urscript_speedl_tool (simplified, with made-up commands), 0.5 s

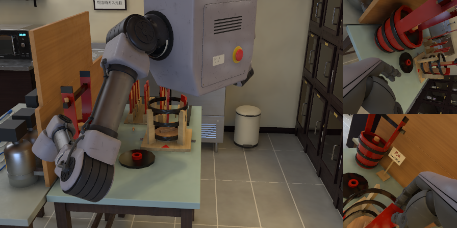R -16 518 1689, -7 100 -3, -98 -7 -16, 3, tips 15 35 124, 21 53 125, 5 53 125, -12 43 55, -28 40 51. L -229 543 1108, 87 8 49, 41 -67 -62, 96, tips 15 12 123, 26 -105 124, 5 -106 125, -16 -106 122, -40 -102 103. Base. Camera 795, 0 37 93, 100 0 0

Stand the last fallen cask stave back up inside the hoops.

right: speedl(in_tool([0.027, -0.019, -0.004, -0.04, -0.03, 0.38]), a=5)
right: rq_move(255)
right: set_thumb([0.000, 0.000, 0.000])
right: set_index([0.000, 0.000, 0.000])
right: set_middle([0.000, 0.000, 0.000])
right: set_ring([0.000, 0.000, 0.000])
right: set_little([0.000, 0.000, 0.000])
left: speedl(in_tool([0.000, 0.000, 0.000, 0.00, 0.00, 0.00]), a=5)
left: rq_move(0)
left: set_thumb([0.000, 0.000, 0.000])
left: set_index([0.000, 0.000, 0.000])
left: set_middle([0.000, 0.000, 0.000])
left: set_ring([0.000, 0.000, 0.000])
left: set_little([0.000, 0.000, 0.000])
set_base([0.000, 0.000, 0.000])
